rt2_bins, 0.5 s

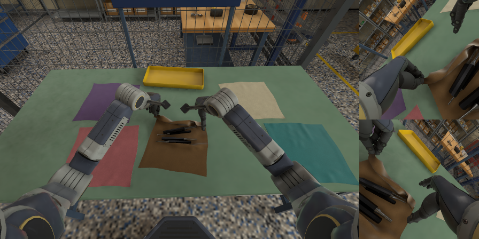R 539 -89 916, 2 0 -100, 99 15 2, 96, tips 15 -12 123, 21 103 125, 4 107 125, -13 107 122, -28 104 102. L 571 104 907, 2 0 -100, -97 26 -2, 0, tips 14 -41 125, 21 -51 126, 3 -49 125, -13 -47 122, -28 -49 110. Base. Head 0 52. Camera 109 0 1453, 61 0 -79, 0 -100 0

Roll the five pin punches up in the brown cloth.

0 128 135 127 128 128 139 95 128 150 129 128 114 129 127 111 128 128 112 128 128 118 133 128 128 128 128 128 128 255 128 128 128 128 128 128 128 128 128 128 128 128 128 128 128 128 128 128 128 128
